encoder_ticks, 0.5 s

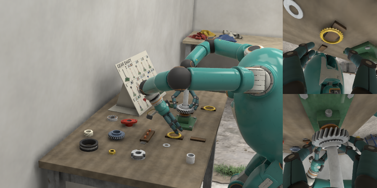R joints 99 65 -82 122 -71 38 62, 385 4 96, -13 68 -73, -99 -10 9, 72, tips 0 -47 145, 12 53 146, -12 31 146. L joints 107 66 -97 98 -51 81 -18, 389 180 55, -56 -19 -80, 45 -89 -11, 79, tips 0 49 145, 12 -47 147, -12 -48 147. Torso joints 410. Camera 60 1807 766, 28 -91 -32, -95 -30 3
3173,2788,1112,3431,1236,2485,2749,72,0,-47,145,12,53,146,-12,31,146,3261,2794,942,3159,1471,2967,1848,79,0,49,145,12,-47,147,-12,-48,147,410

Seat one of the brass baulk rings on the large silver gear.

3137,2792,1121,3423,1253,2466,2703,57,0,-10,138,12,11,139,-12,15,143,3262,2794,942,3159,1471,2967,1848,79,0,49,145,12,-48,147,-12,-47,147,410
